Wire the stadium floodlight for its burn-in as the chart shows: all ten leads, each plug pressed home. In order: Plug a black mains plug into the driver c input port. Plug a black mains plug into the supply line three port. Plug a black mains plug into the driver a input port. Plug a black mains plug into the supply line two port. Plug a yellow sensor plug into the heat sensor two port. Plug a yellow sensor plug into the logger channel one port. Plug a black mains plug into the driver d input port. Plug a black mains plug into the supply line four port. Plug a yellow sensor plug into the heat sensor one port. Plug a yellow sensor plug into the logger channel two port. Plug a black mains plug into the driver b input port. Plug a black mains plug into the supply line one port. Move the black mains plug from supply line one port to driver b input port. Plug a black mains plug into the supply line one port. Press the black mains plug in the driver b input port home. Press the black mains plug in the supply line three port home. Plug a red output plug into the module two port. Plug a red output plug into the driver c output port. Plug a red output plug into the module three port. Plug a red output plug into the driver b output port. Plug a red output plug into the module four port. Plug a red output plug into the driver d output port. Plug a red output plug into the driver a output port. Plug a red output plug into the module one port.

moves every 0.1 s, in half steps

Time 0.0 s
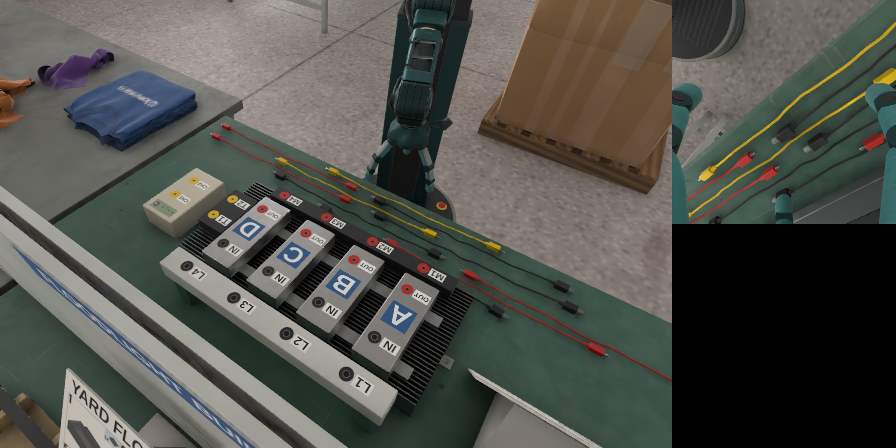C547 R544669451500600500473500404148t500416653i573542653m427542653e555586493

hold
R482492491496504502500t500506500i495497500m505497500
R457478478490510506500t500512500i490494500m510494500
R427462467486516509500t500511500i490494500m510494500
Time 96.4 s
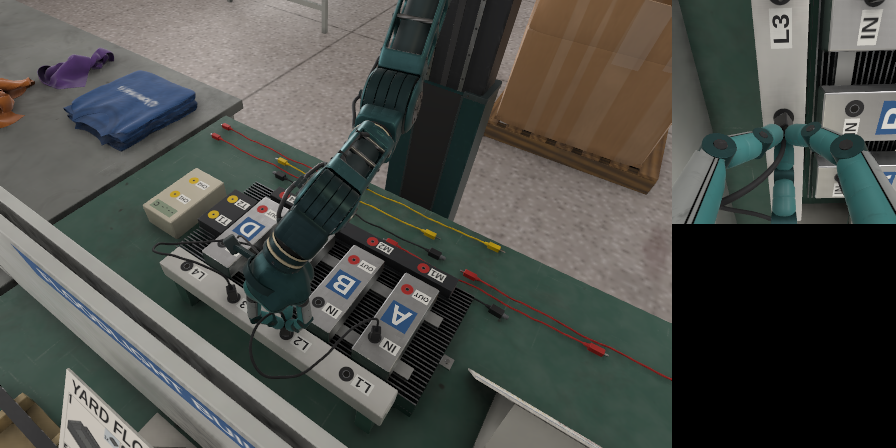C547 R482651338501600499592499540004t500490653i509505652m491505654e524595406

R498504500t500513493i487492491m517490489
R498506500t500517490i482489487m523487484
R500510502t500520488i479488484m526485480
R500514502t500523487i476486482m529483478
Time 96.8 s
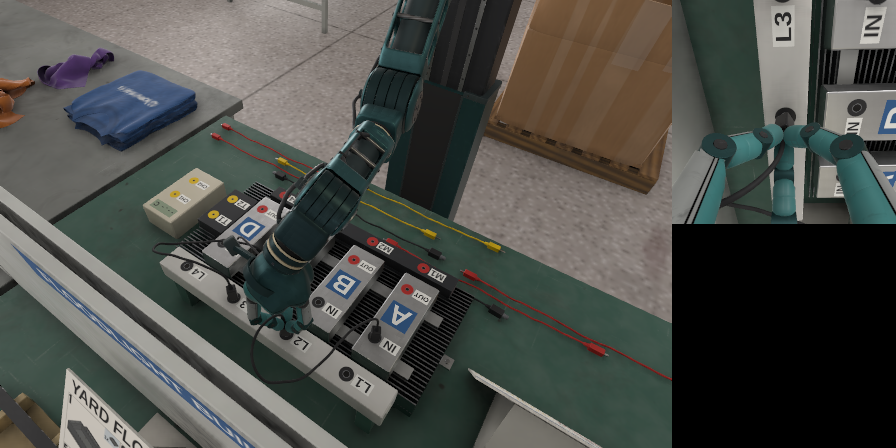C547 R482652337501600499592500540003t500490653i508504651m491505654e524595405

R500514504t500525484i474485479m531482474
hold
hold
R500524502504500500500t500530479i469482472m537479466
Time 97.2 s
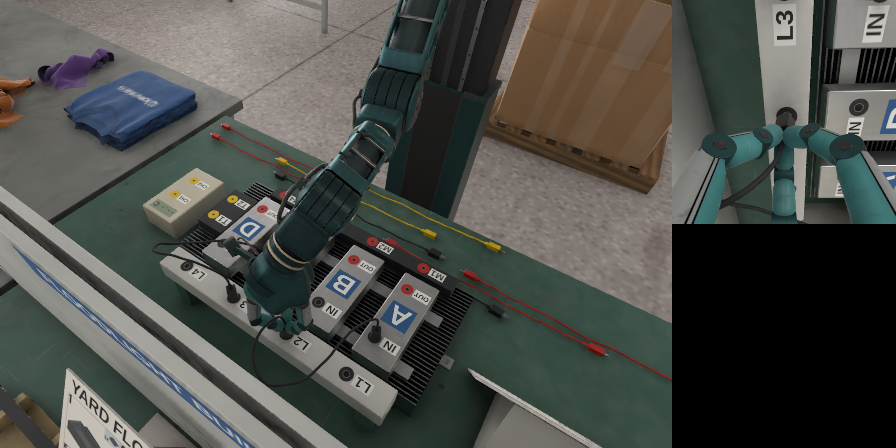C547 R482652337500600498592500540002t500490653i507504651m491505654e524595405

R500534500t500531477i468481469m538478463
R500540504
R500544504t500532477
hold
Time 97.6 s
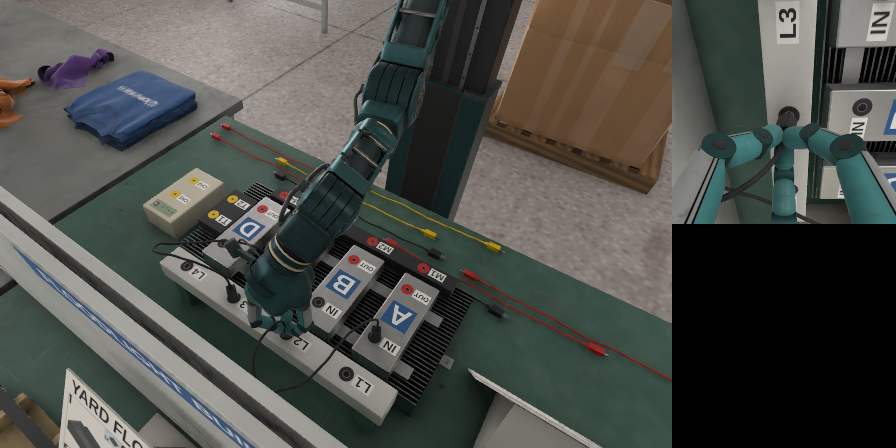C547 R482652336500600497592501540002t500490653i506504650m491505654e524593404

hold
R500524502i467481469m539477461
R500508502t500533476m540477460
R500512500i467481468
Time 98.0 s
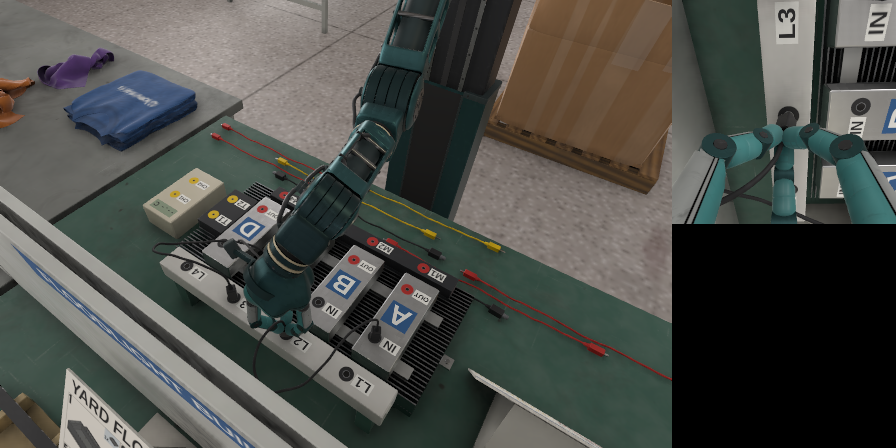C547 R482652336501600499592500540002t500490653i506504650m491505654e524594404

R500520500
R500530502
R500538502
R500544502
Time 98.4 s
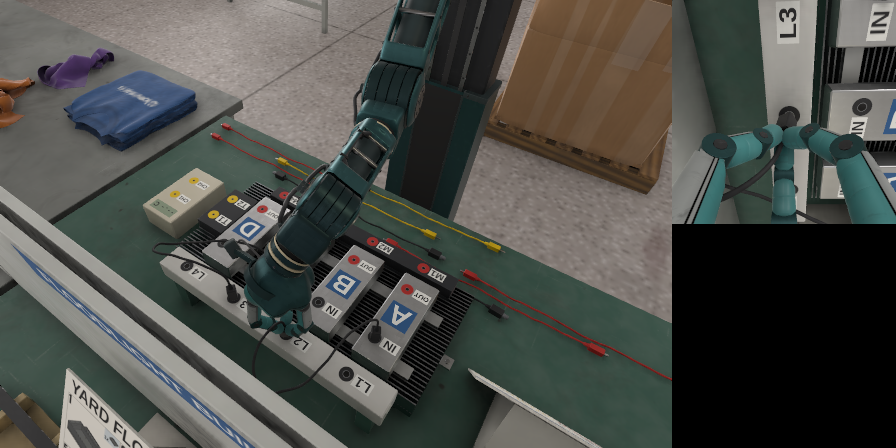C547 R482652336500600498592501540002t500490653i506504650m491505654e523593403

R500550502
hold
R500550502
hold
hold
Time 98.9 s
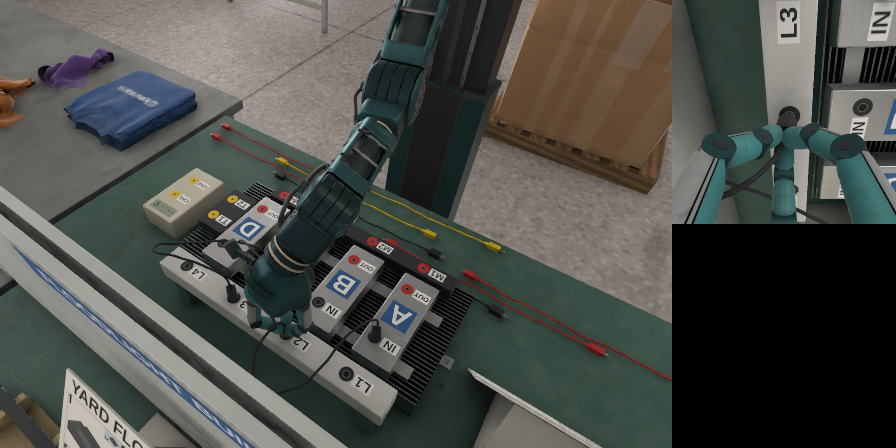C547 R482652336500600498592501540002t500490653i506504649m491505654e523592403

R500528502
R500510500
R498512500
R500520500
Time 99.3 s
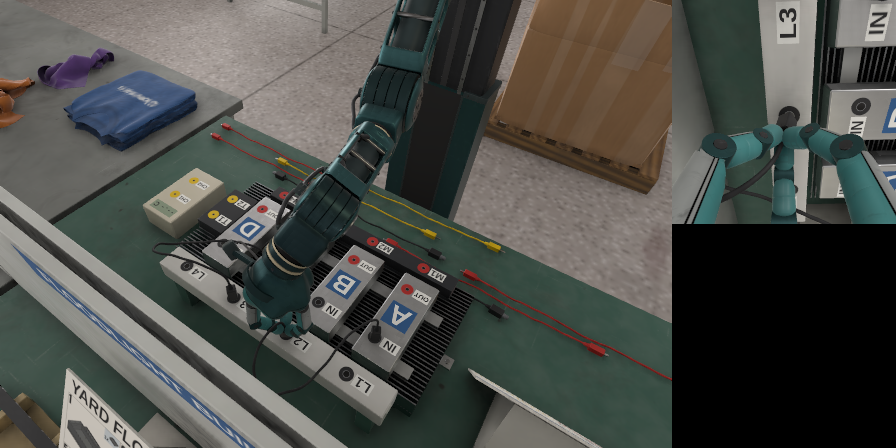C547 R482652336501600500592499540002t500490653i506504650m491505654e524593404

R500530502
R500538502
R500544500
R500550500
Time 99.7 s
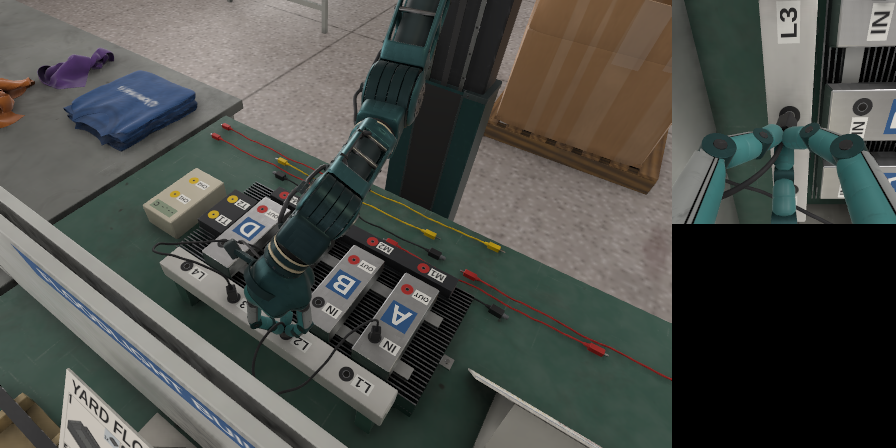C547 R482652336500600498592501540002t500490653i506504649m491505654e523592403

hold
hold
R500528502
R500510502
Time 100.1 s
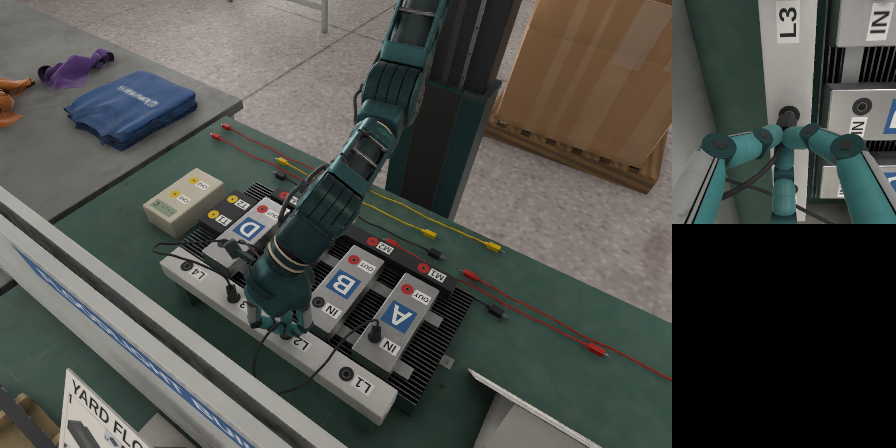C547 R482652336500600498592500540002t500490653i506504650m491505654e523592403

R498512500
R500520500
R500528502
R500538502
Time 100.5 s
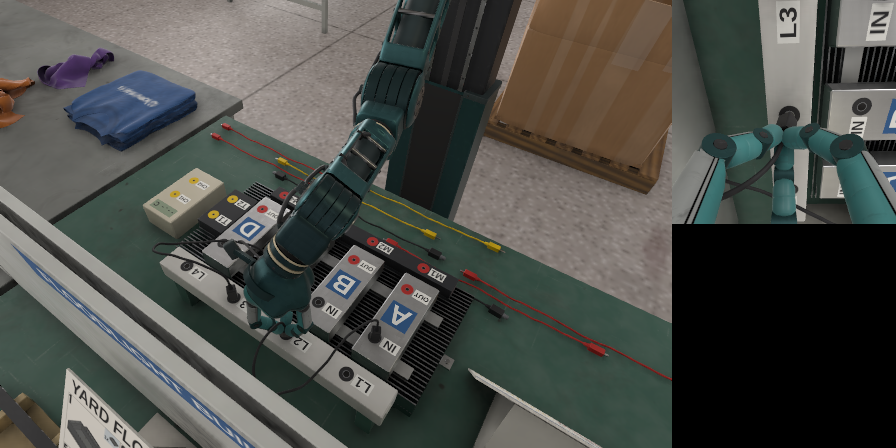C547 R482652336500600498592501540002t500490653i506504650m491505654e523593403

R500544500
R500550500
hold
hold
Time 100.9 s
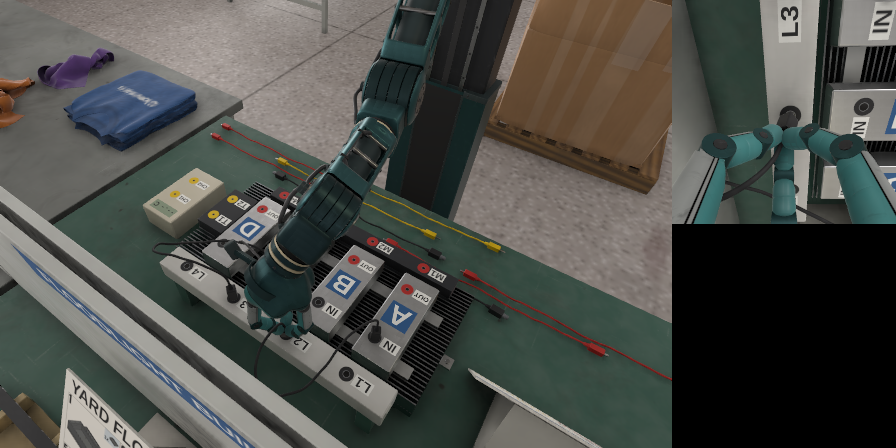C547 R482652336500600497592501540001t500490653i506503649m491505653e523592403

hold
hold
R500524502i468481470m539477461
R500504500t500523484i477486481m530483474
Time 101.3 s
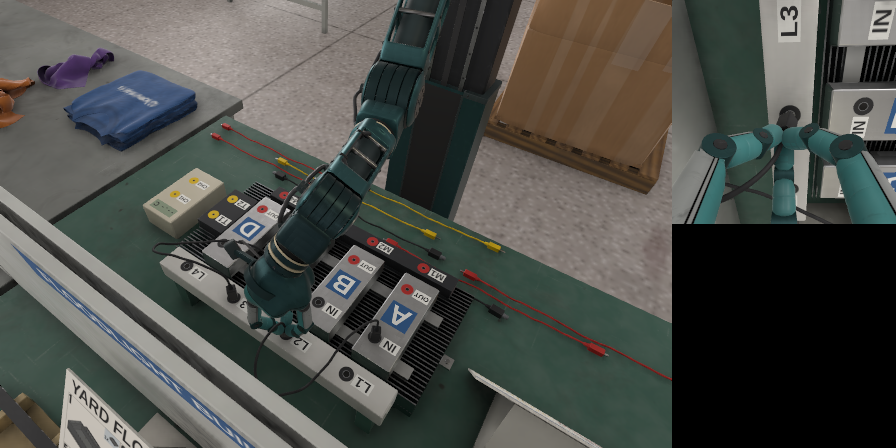C547 R482652336500600498592501540001t500490653i506503649m491505653e523593403

R498500500t500504495i496498496m508495491
R500500500t500489500i512507503m491505499
Rt500487501i514508504m488507500
Rt500486502i516509505m487507501
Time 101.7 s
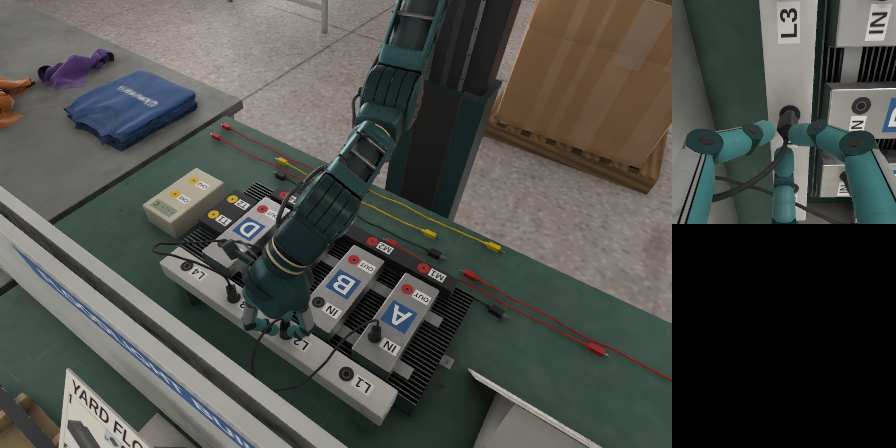C547 R482652336500600500592500540020t500480652i514508651m484509652e524593403

Rt500497501i511506504m496502501
Rt500497500i510506502m496502500
Ri503502500
Ri500500499
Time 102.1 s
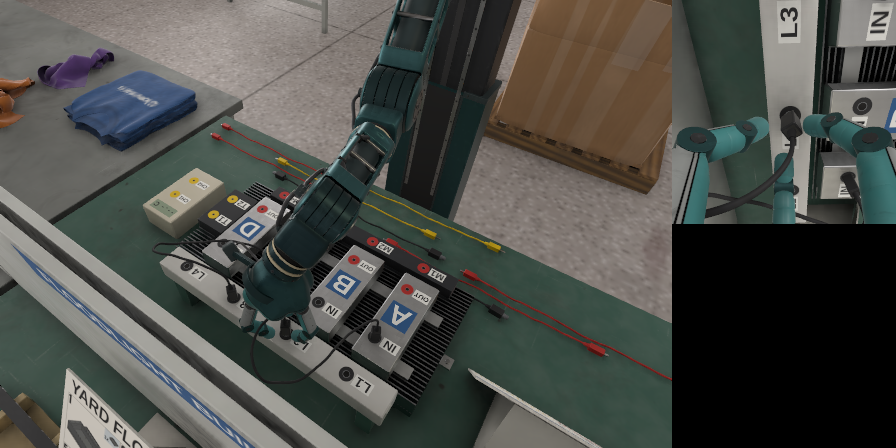C547 R482652335500600500592500540035t500475653i524514653m479512652e524593403

hold
hold
Ri499499500
hold
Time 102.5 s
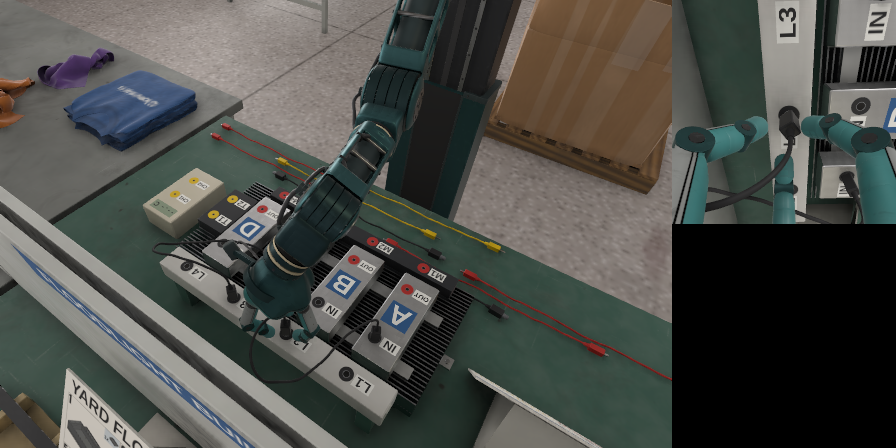C547 R482652336500600500592500540035t500475653i523513653m478513652e524593403

hold
R500498502
hold
R500496504
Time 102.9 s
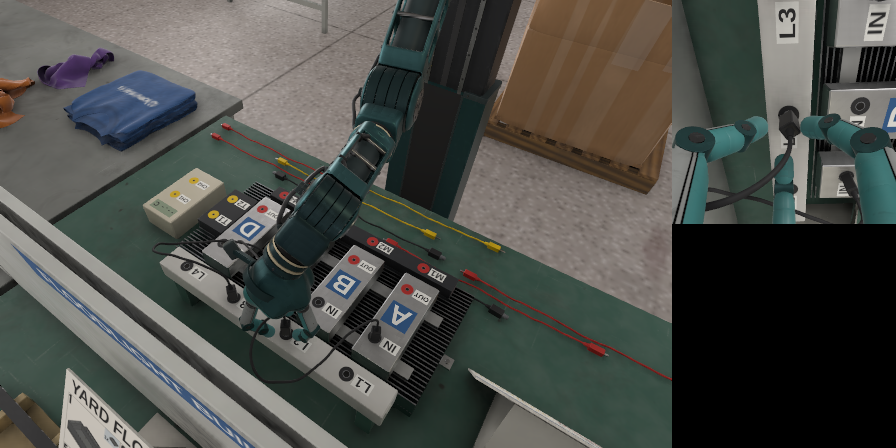C547 R482652336500600500592500540034t500475653i522513653m478513652e524593404

R498496506
R498498508
R500500510
hold
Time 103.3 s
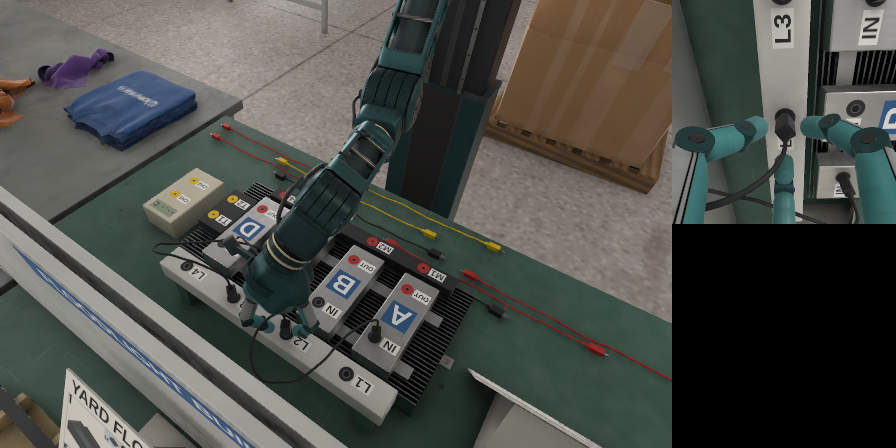C547 R482651337500600500592500540034t500475653i522513653m478513652e524595405

R500500504
hold
Rt500506500i495497500m504498500
hold
Rt500506500i495497500m504498500
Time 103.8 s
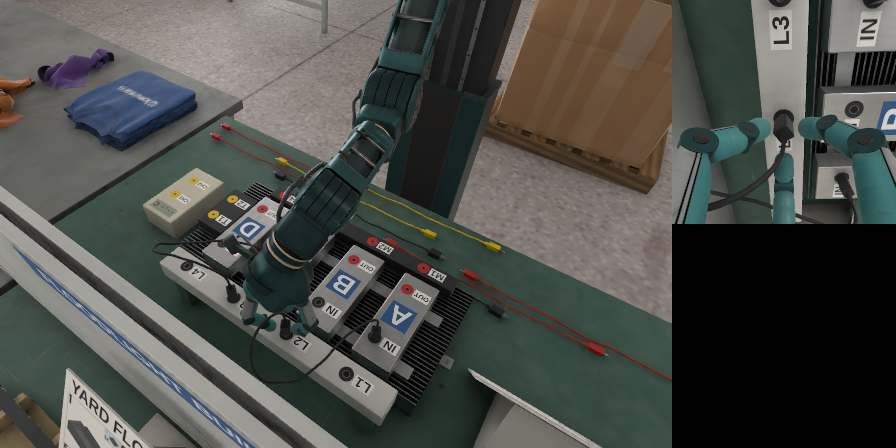C547 R482651338500600500592500540030t500478653i520512653m479512652e524595405

Rt500506500i495497500m504498500
Rt500506500i495497500m504498500
Rt500506500i495497500m504498500
Rt500506500i495497500m504498500
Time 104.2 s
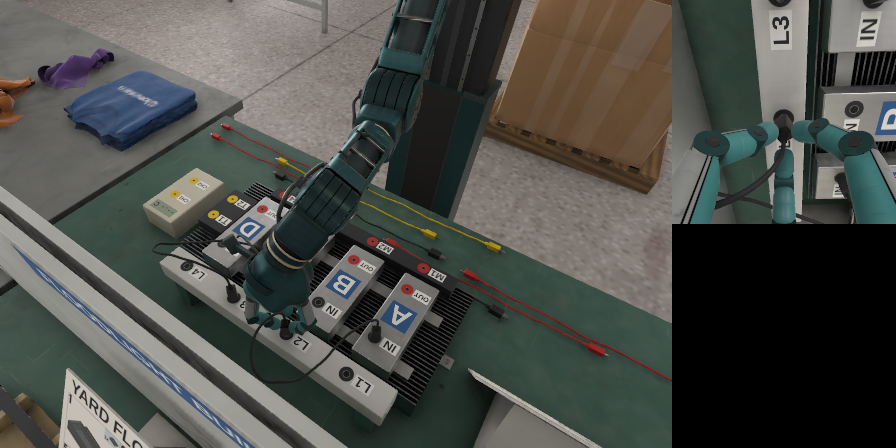C547 R482651338500600500592500540015t500486653i514508653m484509652e524595405

Rt500506500i495497500m504498500
Rt500506500i495497500m504498500
Rt500506499i495497499m504497500
Rt500503499i494497499m504497500
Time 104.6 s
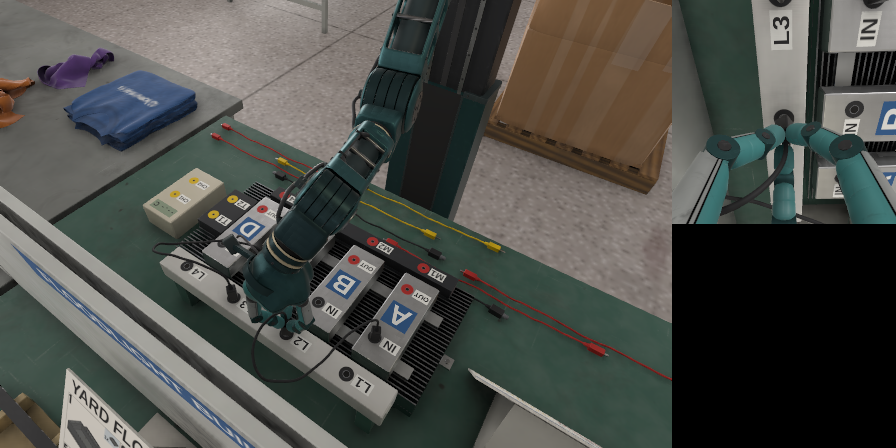C547 R482651338500600500592500540005t500492653i509505653m488507653e524595405

Rt500504498i494497497m505497498
Rt500510495i487493493m512493493
Rt500515492i482489488m518490488
Rt500515492i481489487m519489488
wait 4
R498502500
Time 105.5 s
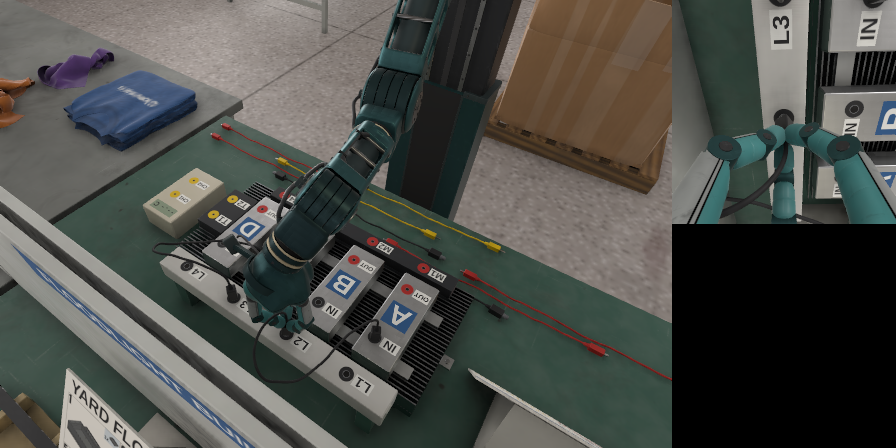C547 R482651338500600500592500540004t500493653i508505654m488507654e524595405

hold
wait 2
R500502500t500513493i484491489m516491489
R502502500t500504496i493496494m509495494
R504502498t500495499i502501498m502499498
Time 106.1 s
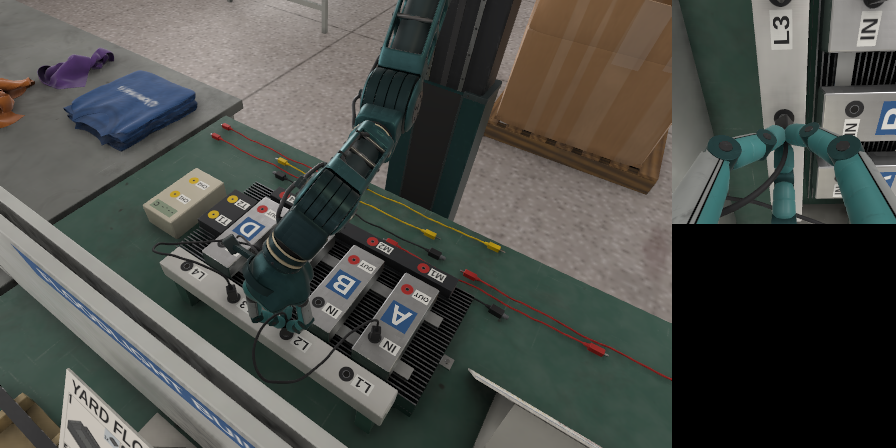C547 R482651338500600500592500540004t500493653i508505653m488507653e524595405

R506502498t500493500i504503499m499500499
Rt500492501i505503500
hold
Rt500503500i498499500m502499500
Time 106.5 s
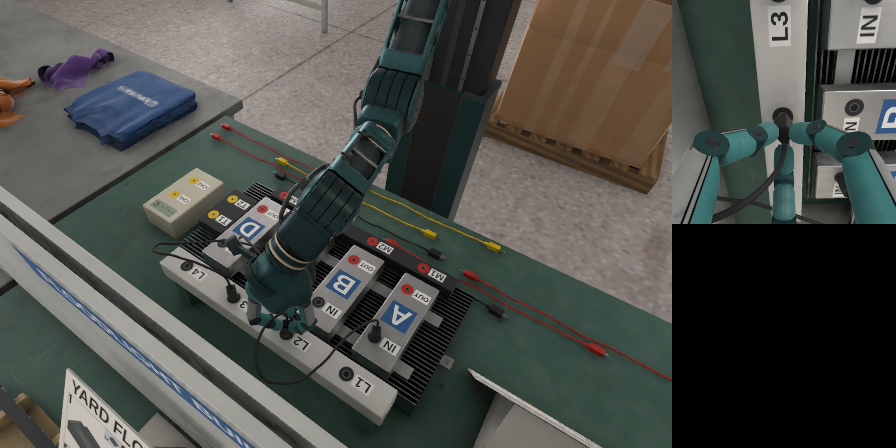C547 R483652337500600500592500540013t500485653i513508652m487507652e524595405

Rt500506500i496498500m504498500
hold
Rt500506500i496498500m502499500
Rt500506499i496498500m500500499
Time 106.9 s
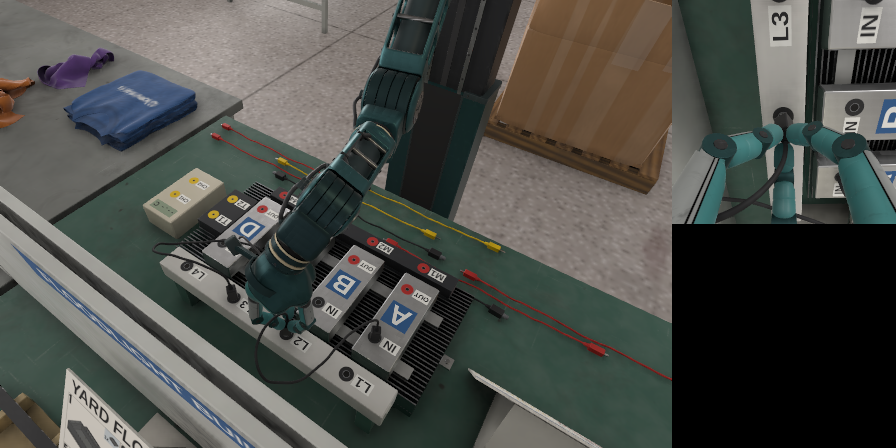C547 R483652337500600500592500540006t500490653i510506653m489506653e524595405

Rt500503498i497498498m505497497
Rt500507496i491495494m512493494
Rt500513493i484491490m519489490
Rt500514493i482490489m520489489
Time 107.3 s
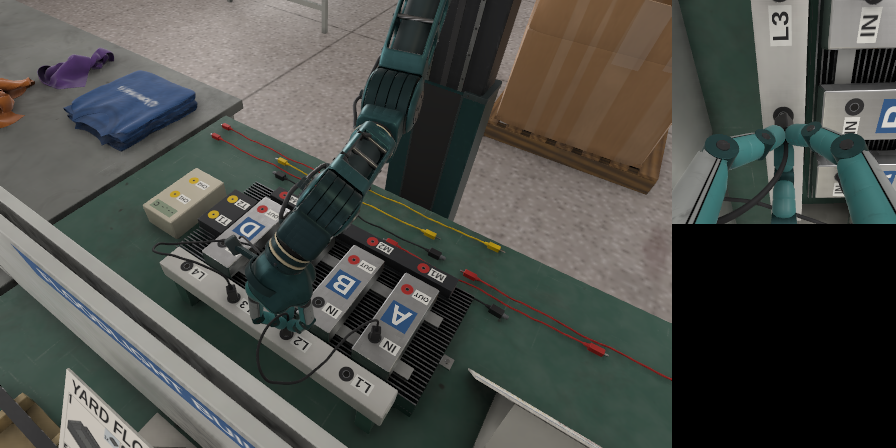C547 R483651337500600500592500540003t500492652i509505652m491505652e524595405

hold
Rt500514492
hold
hold
R496502500t500520488i476486482m525486482
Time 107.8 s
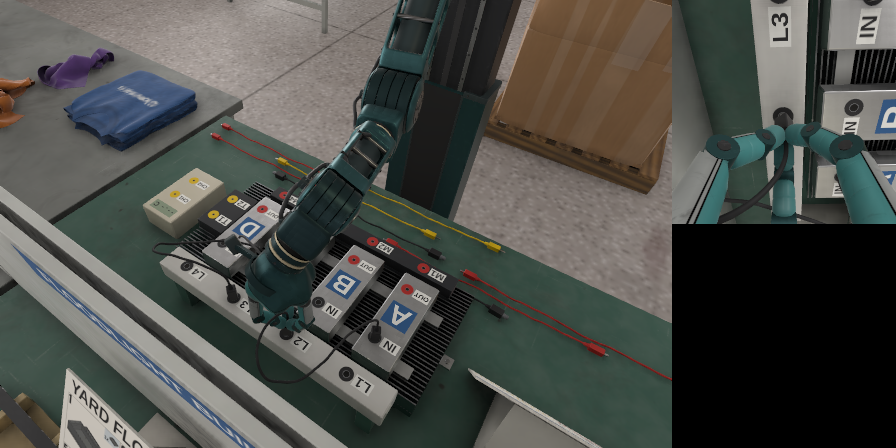C547 R482651338500600500592500540002t500492653i509505653m491505653e524595405

R492502500t500523485i472484477m528484477
Rm529483477
Rt500523485
R500504502i473484478
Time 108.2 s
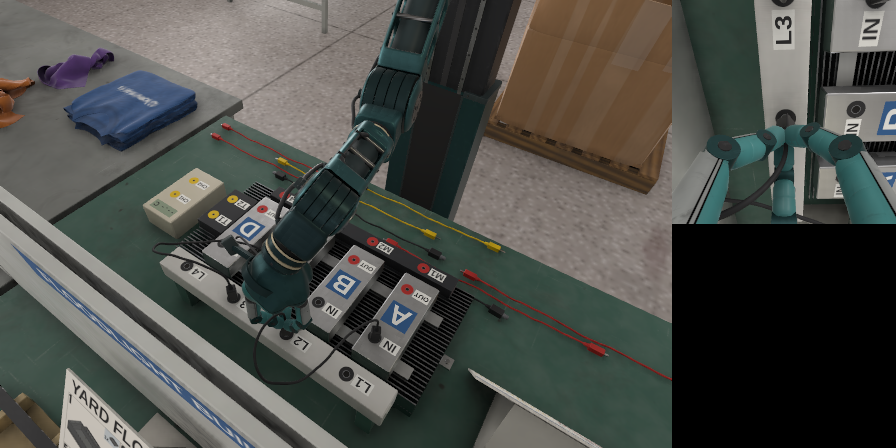C547 R482651337500600500592500540000t500493652i508504652m492505652e524595405

R500506502
R500512502
R500516502
hold
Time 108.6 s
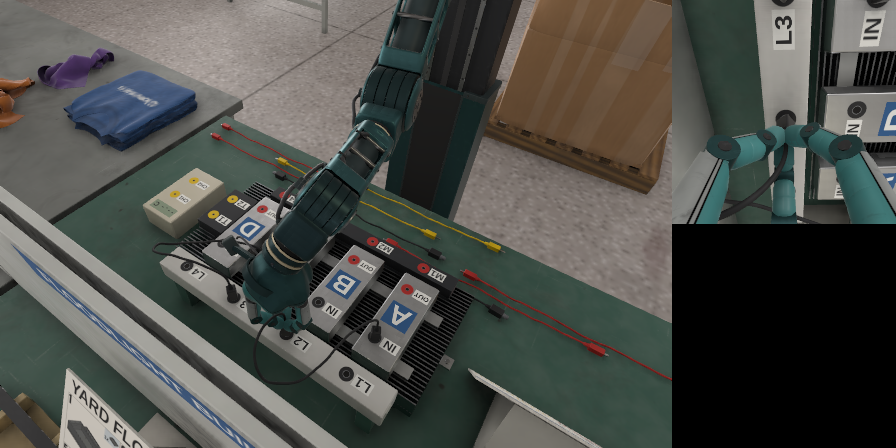C547 R482652337500600499592500540000t500493652i508504652m492505652e524594405

hold
R500524502t500526482i469482473m532481472
R500534502t500529478i466480468m535480467
R500540504t500529478i465480467m536479466
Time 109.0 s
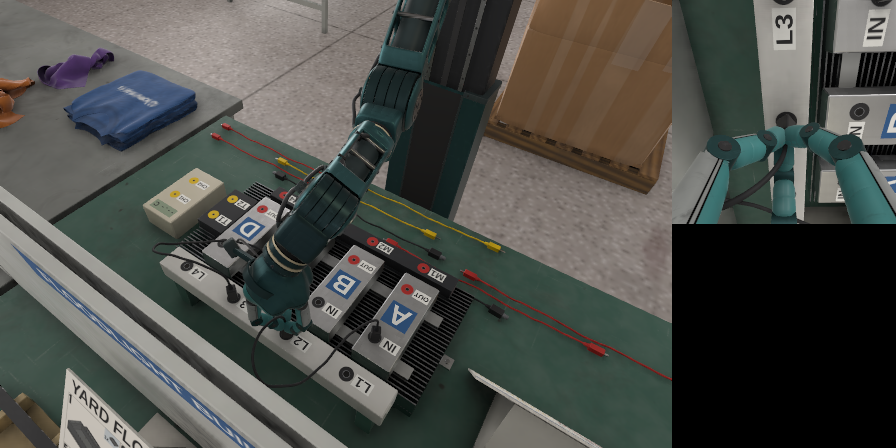C547 R481653337500600499592501540000t500494652i507504651m492505652e524594405

R500536502
R500536502
hold
hold
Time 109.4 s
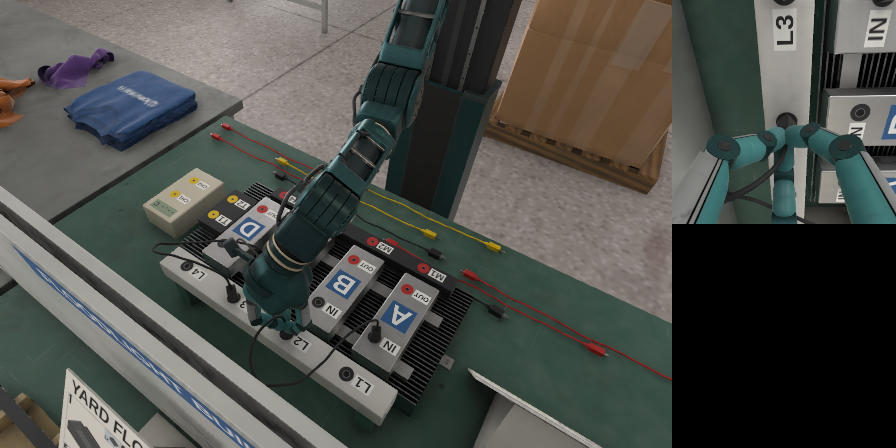C547 R481653337500600498592501540000t500494651i507504651m492505652e523594404

hold
R500518502
R500502502
R498498500
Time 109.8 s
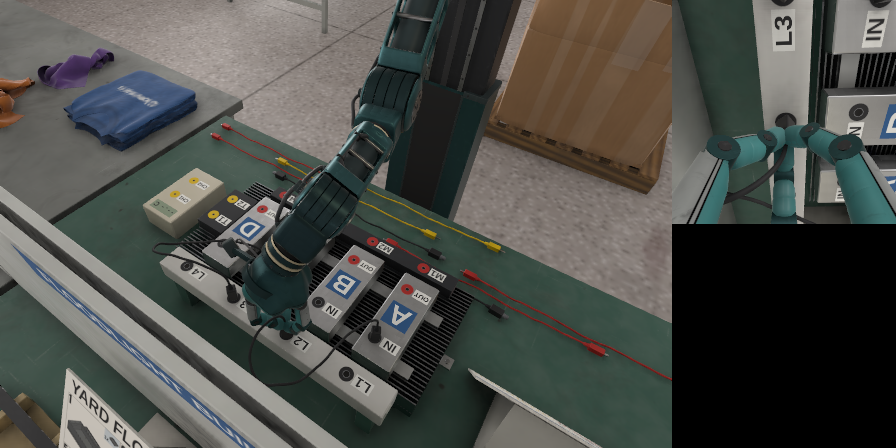C547 R481653337501600500592499540000t500494652i507504651m492505652e524595405

R498496500
hold
hold
hold
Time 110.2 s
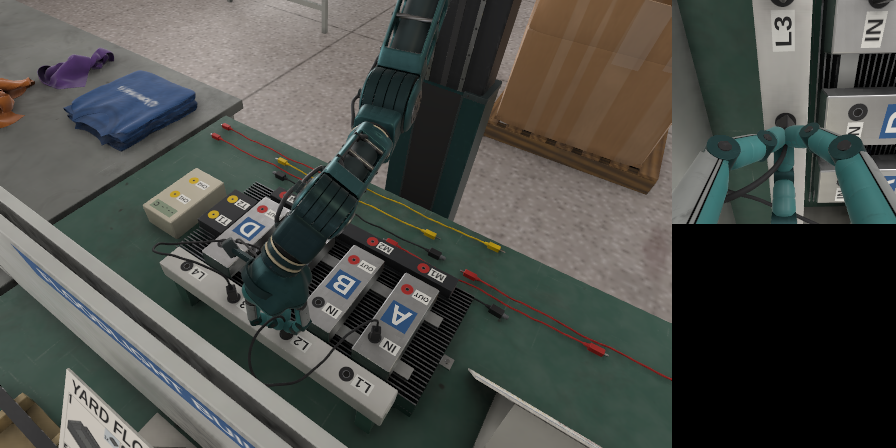C547 R481653337501600500592499540000t500494652i507504651m492505652e524595405

hold
R498494500
hold
hold
R500504500
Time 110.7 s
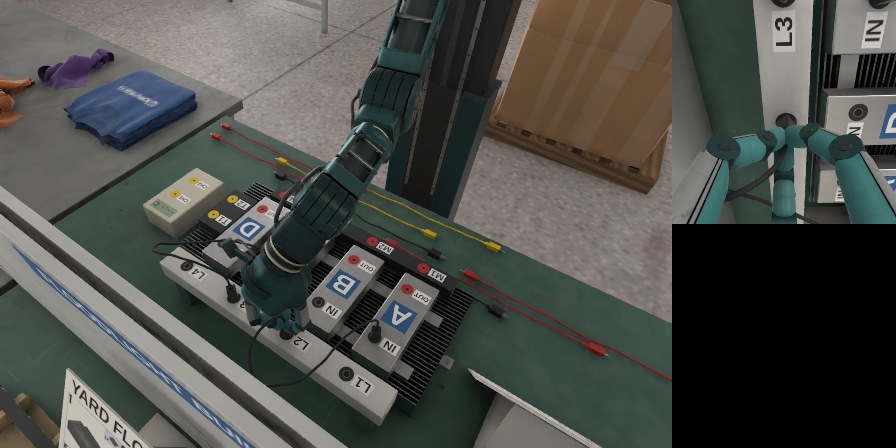C547 R481653337501600500592499540000t500494652i507504651m492505652e524595405

R500514500
R500516502
R500514502t500528479i466480468m536479467
R498508500t500519486i475486479m527485478
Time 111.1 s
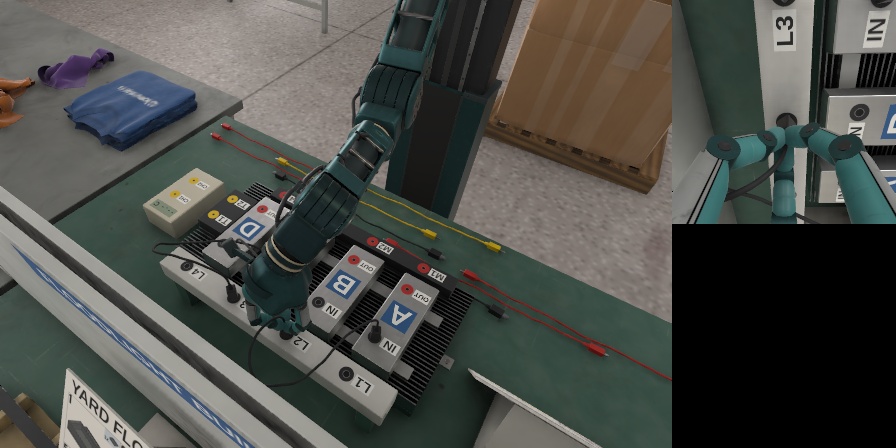C547 R481653337500600499592500540000t500494652i507504651m492505652e523594405

R498504500t500499496i495497494m506496494
R498502500t500485500i510506500m491505500
Rt500483501i513507501m488507501
R500500502t500484503i514508502m487508502
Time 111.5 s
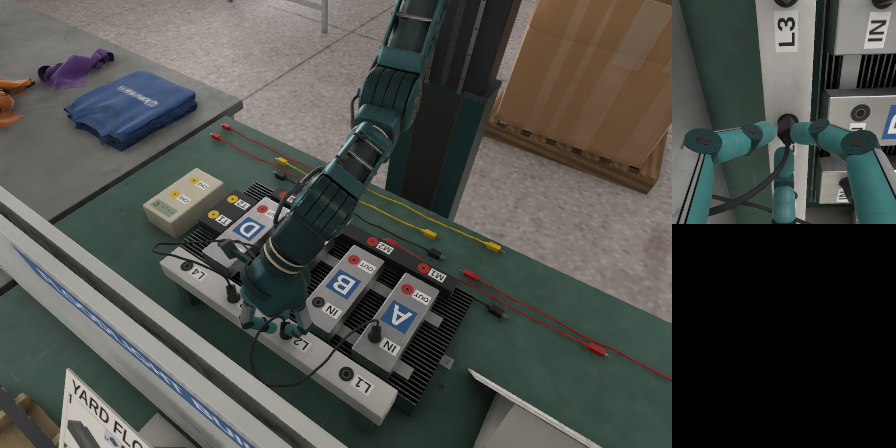C547 R481653337500600500592500540022t500480651i516509651m484509651e523594405

Rt500494502i507504502m493504502
Ri502501501m498501501
Rt500501500
Ri499499500m501499500
R502502500
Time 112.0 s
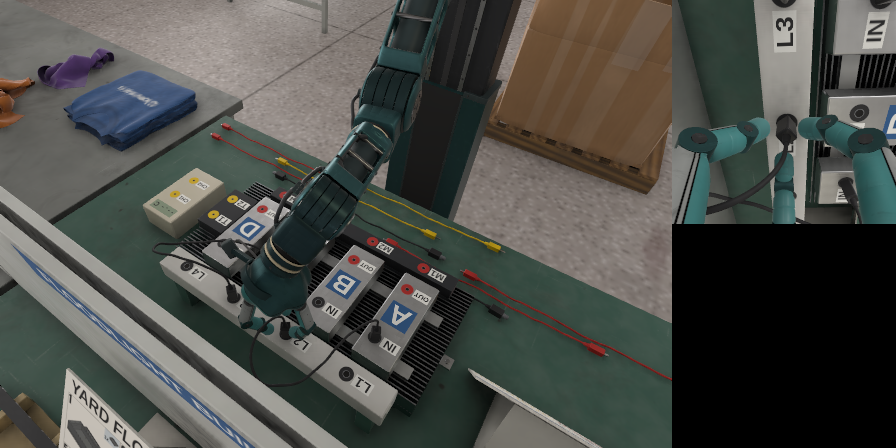C547 R481653337500600500592500540030t500477652i520512652m480512653e523594405

R502504500
R502504500
hold
hold
R500494500
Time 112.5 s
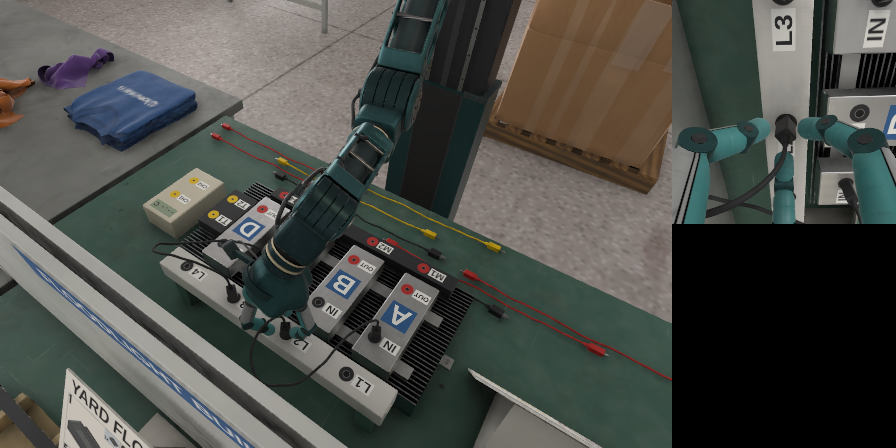C547 R481654337500600500592500540029t500477652i520512652m480511653e524594405

R500488500
R500480502
R500474502
R500466500
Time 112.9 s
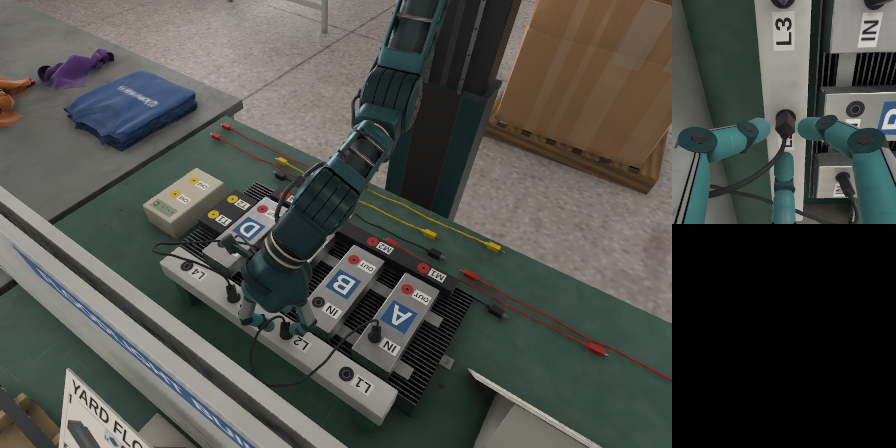C547 R481650337500600500592500540029t500477652i520512652m480511653e524595405

R500462500t500497500i502501500m497501500
R500458500t500491500i507504500m493504500
R500454500t500486500i512507500m488507500
R500450500t500483500i515509500m485509500
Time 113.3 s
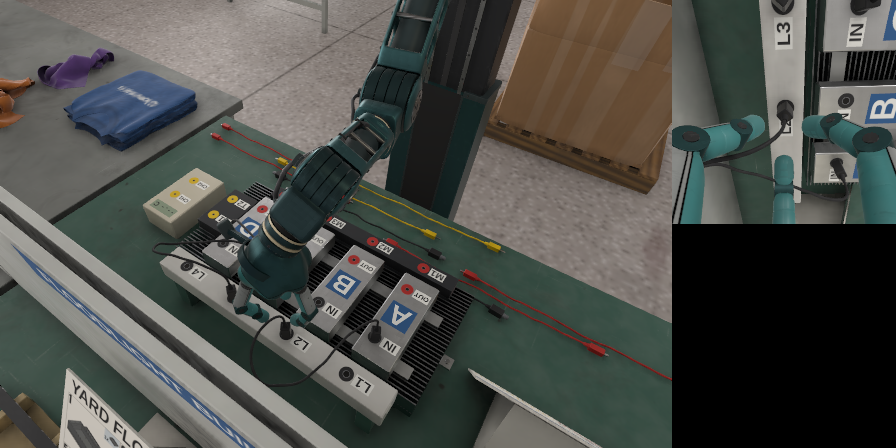C547 R481642337500600500592500540043t500469652i525515652m474515653e523594404

R500448500t500483500i516509500m484509500
R500446500t500484500i515509500m485509500
R500444500
R500442500
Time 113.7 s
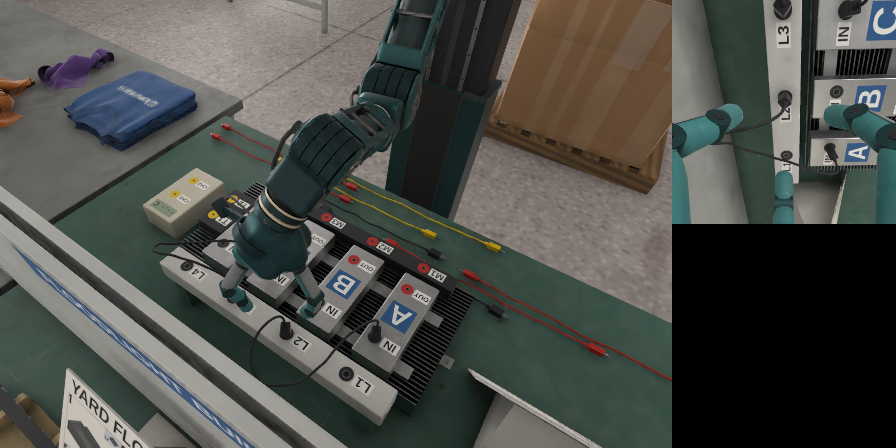C547 R481630338500600500592500540083t500449652i543525653m457525653e523592403

R500442498500500502500
R500442500
R500442500
R500444500
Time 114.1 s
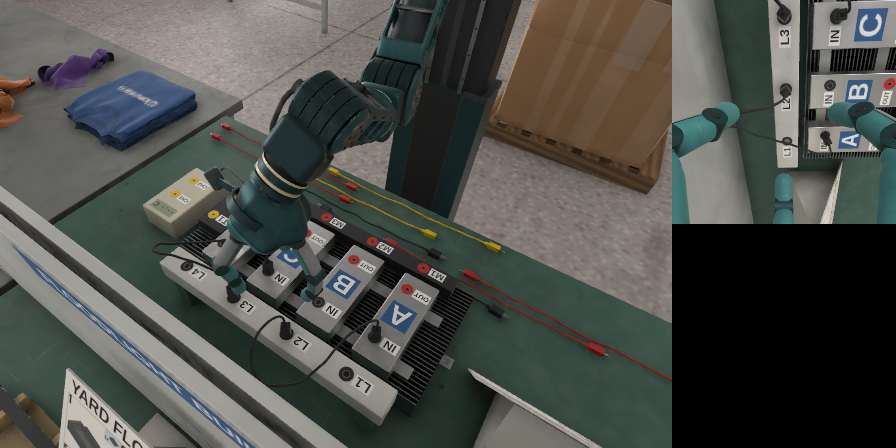C547 R481618337499600499592501540087t500448652i545526653m455526653e522588400

R500448500
R500452500
R500456500
R500462500
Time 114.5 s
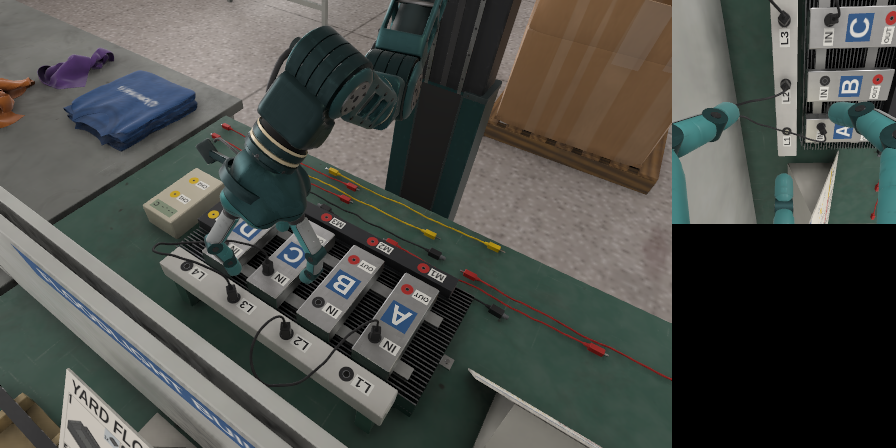C547 R481608337499600500592501540087t500448652i545526652m455526653e521583397

R502470500
R500482500
hold
hold
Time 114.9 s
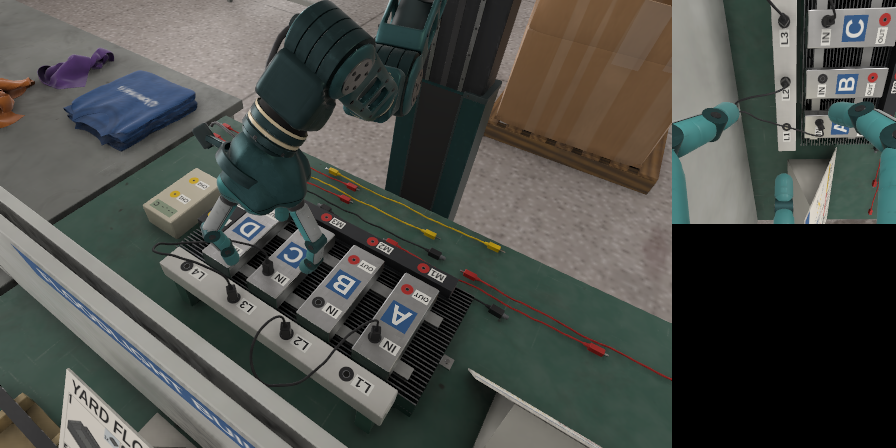C547 R481604337499600500592501540087t500448652i545526652m455526653e520581396

R500500500
hold
hold
hold
R500498500
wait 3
B500500502
